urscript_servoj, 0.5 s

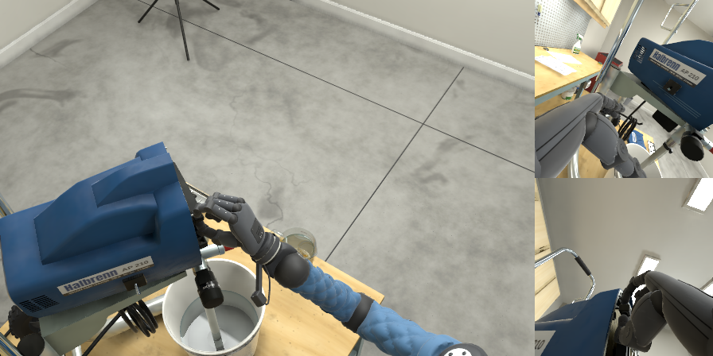R joints 56 17 -17 116 -12 -32 50, 614 -168 794, 94 33 8, -1 -19 98, 8, tips 17 29 108, 25 64 109, 6 44 74, -13 40 66. L joints 43 4 -18 137 17 -98 90, 511 59 578, 39 -84 -39, -90 -44 5, 96, tips 17 13 122, 29 -106 123, 6 -107 125, -18 -107 121. Torso joints 322. Camera 151 213 1649, 37 -49 -79, -82 -57 -3
servoj([0.9751, 0.2920, -0.2945, 2.0277, -0.2161, -0.5526, 0.8651]) # right
rq_move(234) # right
set_thumb([0.017, 0.029, 0.108]) # right
set_index([0.025, 0.064, 0.109]) # right
set_middle([0.006, 0.044, 0.074]) # right
set_ring([-0.013, 0.040, 0.066]) # right
servoj([0.7577, 0.0735, -0.3174, 2.3925, 0.2935, -1.7080, 1.5638]) # left
rq_move(0) # left
set_thumb([0.017, 0.013, 0.122]) # left
set_index([0.029, -0.106, 0.123]) # left
set_middle([0.006, -0.107, 0.125]) # left
set_ring([-0.018, -0.107, 0.121]) # left
set_torso([0.322])

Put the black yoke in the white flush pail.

servoj([0.9771, 0.2903, -0.2950, 2.0232, -0.2160, -0.5506, 0.8653]) # right
rq_move(252) # right
set_thumb([0.017, 0.034, 0.108]) # right
set_index([0.024, 0.059, 0.109]) # right
